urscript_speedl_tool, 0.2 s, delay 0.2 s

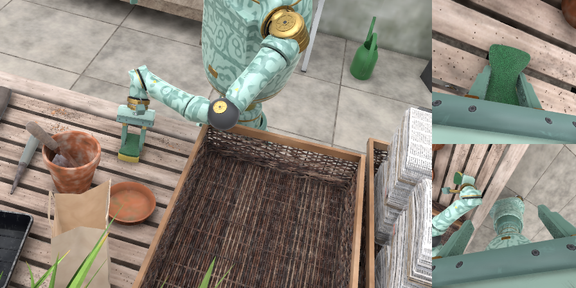R -149 780 1466, 0 100 0, -51 0 86, 110. L -87 1193 1250, -5 86 -50, -100 0 9, 42. Camera 1217, 10 67 73, 99 -15 0

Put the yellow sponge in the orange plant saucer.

speedl(in_tool([0.000, -0.001, 0.000, 0.00, 0.00, 0.00]), a=5) # right
rq_move(0) # right
speedl(in_tool([0.021, -0.132, 0.014, 0.00, 0.00, 0.00]), a=5) # left
rq_move(162) # left
